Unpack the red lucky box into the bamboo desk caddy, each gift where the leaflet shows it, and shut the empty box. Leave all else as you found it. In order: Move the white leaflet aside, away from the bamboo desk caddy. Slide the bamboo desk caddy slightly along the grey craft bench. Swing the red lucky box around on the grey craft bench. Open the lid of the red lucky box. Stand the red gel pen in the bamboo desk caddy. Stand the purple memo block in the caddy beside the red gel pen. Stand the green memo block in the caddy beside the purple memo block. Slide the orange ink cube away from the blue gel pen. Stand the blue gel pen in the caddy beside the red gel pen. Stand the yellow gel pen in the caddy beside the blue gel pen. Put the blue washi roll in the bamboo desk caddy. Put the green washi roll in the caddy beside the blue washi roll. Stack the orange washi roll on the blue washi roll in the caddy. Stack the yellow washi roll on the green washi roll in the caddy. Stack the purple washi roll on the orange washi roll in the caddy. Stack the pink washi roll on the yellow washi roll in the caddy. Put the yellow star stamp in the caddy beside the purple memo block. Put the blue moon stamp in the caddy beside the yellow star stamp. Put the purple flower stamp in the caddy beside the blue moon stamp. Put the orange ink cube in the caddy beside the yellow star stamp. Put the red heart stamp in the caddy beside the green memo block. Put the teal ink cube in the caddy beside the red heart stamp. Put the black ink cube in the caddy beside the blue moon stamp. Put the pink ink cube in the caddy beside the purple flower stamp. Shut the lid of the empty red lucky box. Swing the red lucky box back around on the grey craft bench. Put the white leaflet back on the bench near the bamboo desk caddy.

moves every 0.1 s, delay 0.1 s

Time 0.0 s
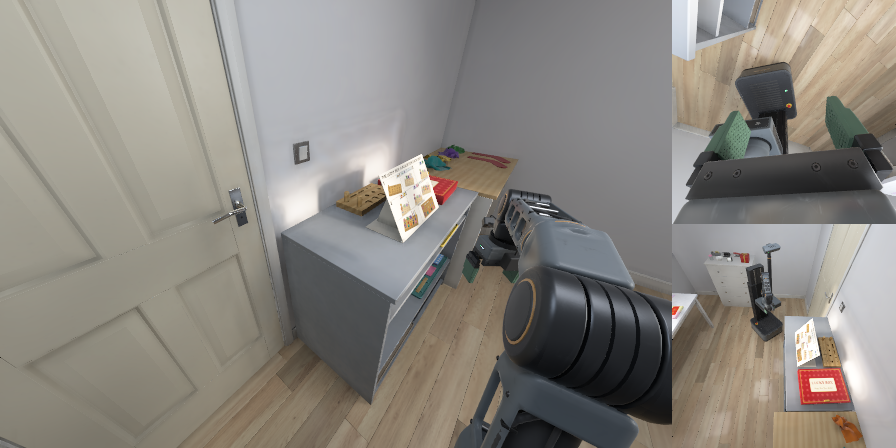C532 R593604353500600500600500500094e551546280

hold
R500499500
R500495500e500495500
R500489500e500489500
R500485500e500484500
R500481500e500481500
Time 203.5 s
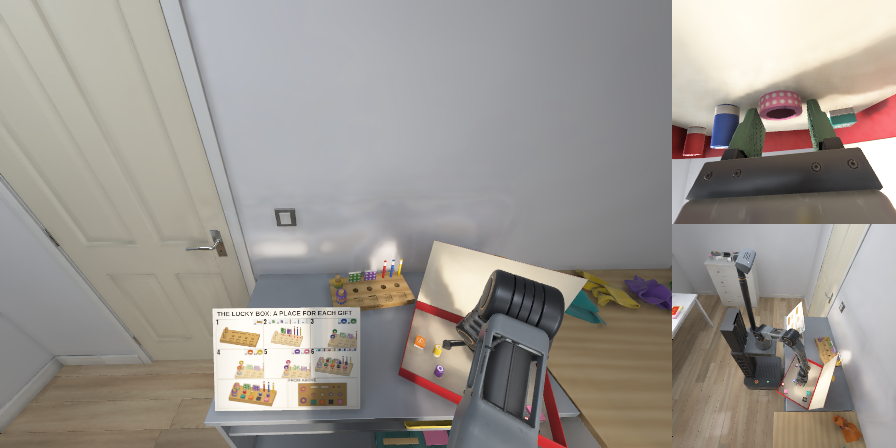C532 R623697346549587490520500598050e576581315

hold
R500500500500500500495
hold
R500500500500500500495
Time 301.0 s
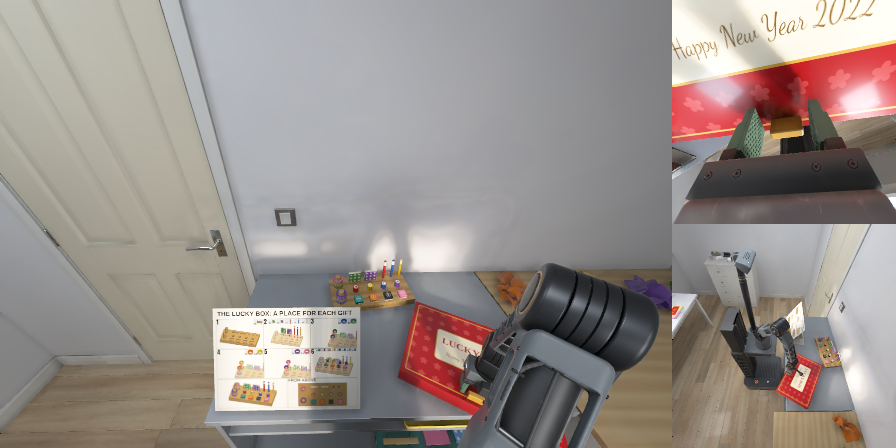C532 R595685322498600495589500455056e571560295

R498499495484500508500
R497498495483500508500
R497498495482500509500
R497498495482500509500
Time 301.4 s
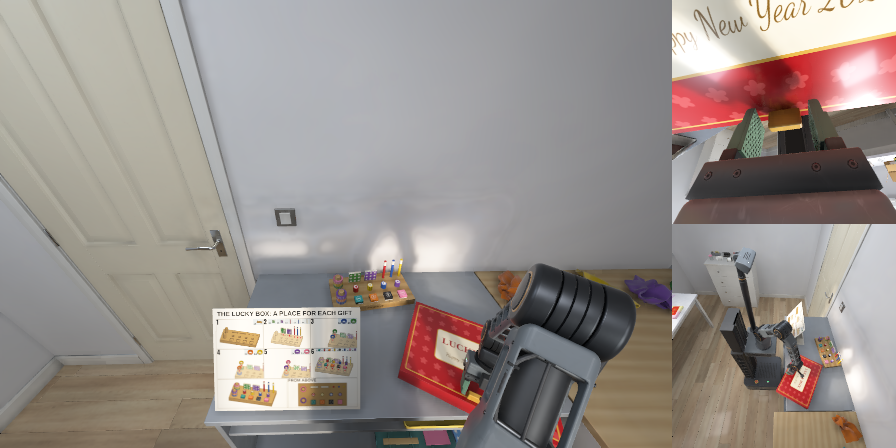C532 R594684320484594469589500455056e574565301

R498498495482499509500
R498498495482499509500
R498499496482500509500
R498499496482500509500
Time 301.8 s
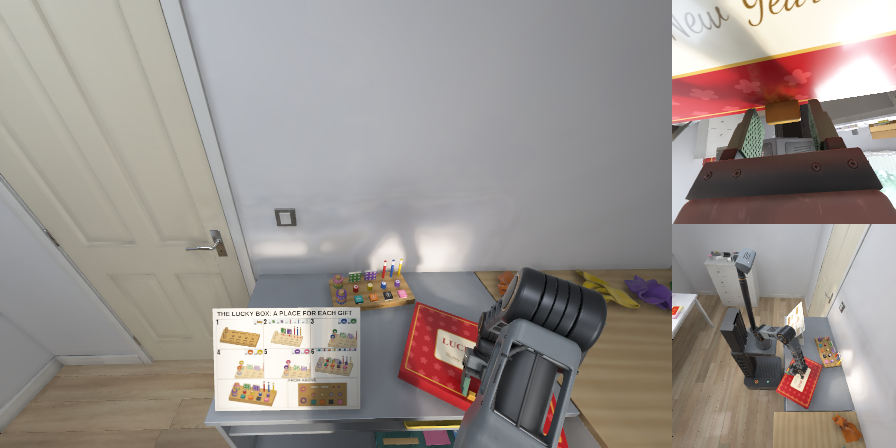C532 R593684318473579445590500456056e578574308

R498499496482500509500
R498499496483500509500
R499499497484500508500
R499499498487500506500
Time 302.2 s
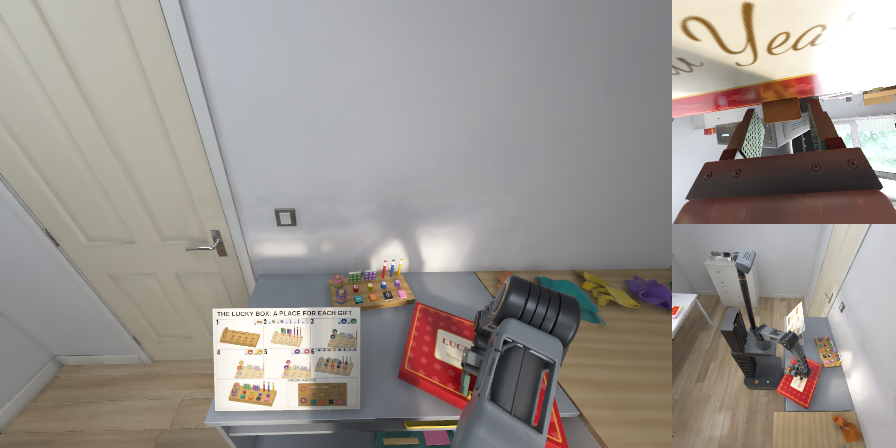C532 R593683316464559427590500456056e581584313

R499499499490500505460
R500500499495500503460
R500500500498500501460
R500500500500500500460
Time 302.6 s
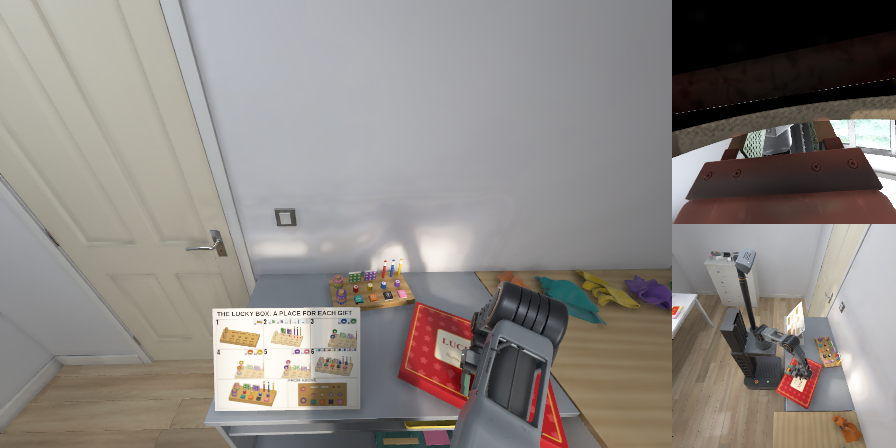C532 R592683316462550422590500456049e582589315

R500500500500500500460
R500500500500500500490
R500500500500500500490
R500500500500500500490
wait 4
R504500498500497500500
R508500496500493500500
